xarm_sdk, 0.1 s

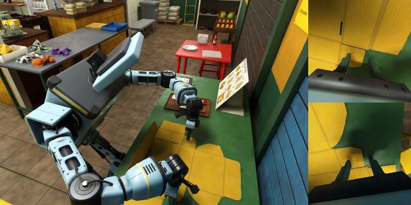R 584 -219 21, 0 6 -100, 0 -100 -6, 52. L 585 159 26, 0 -8 -100, 0 100 -8, 52. Base. Camera 643 -661 810, -26 78 -57, 94 33 1
right.set_servo_cartesian([583.7, -218.9, 20.9, -176.5, 0.2, 0.0])
right.set_gripper_position(404)
left.set_servo_cartesian([585.0, 158.7, 25.9, -175.3, -0.2, 179.8])
left.set_gripper_position(400)
base.move(0.0, 0.0, 0.0)

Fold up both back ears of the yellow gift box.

right.set_servo_cartesian([583.8, -218.8, 8.0, -176.5, 0.2, 0.0])
left.set_servo_cartesian([585.2, 158.6, 10.9, -175.3, -0.2, 179.6])
base.move(-0.1, 0.1, 0.0)
